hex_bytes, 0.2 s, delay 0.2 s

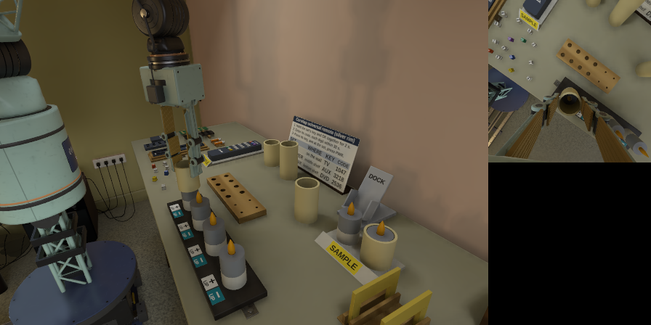R -166 288 630, 0 100 0, 81 0 -58, 56. Base. Camera 430, -2 42 91, 100 6 0

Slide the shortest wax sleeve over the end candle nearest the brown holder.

800800925800800800B07800800800
